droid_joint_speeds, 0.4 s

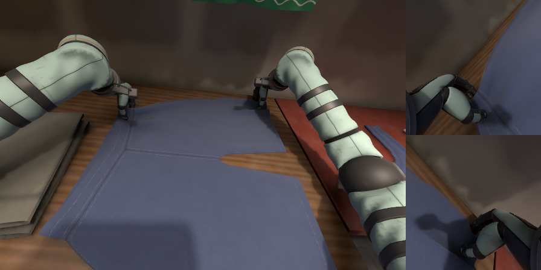R joints 87 54 -21 65 72 -97 55, 785 -364 773, 0 0 -100, 98 -22 0, 33, tips 12 16 104, 18 62 105, 4 62 105. L joints 105 40 -52 70 81 -89 64, 764 66 774, 0 0 -100, -97 22 0, 33, tips 13 -16 104, 18 -62 106, 4 -62 105. Torso joints 30. Base. Head -14 17. Camera 333 -24 1092, 68 -24 -69, -22 -97 11

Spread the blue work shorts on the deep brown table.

[-0.03, 0.02, 0.01, 0.05, 0.02, -0.03, 0.03, 1.00, 0.011, 0.104, -0.034, -0.003, -0.052, -0.018, 0.000, -0.026, -0.010, -0.01, 0.02, 0.00, 0.06, 0.00, -0.02, 0.04, 1.00, 0.011, -0.103, -0.035, -0.003, 0.054, -0.019, 0.000, 0.028, -0.009, 0.000, 0.000, 0.000, 0.000, 0.00, 0.00]
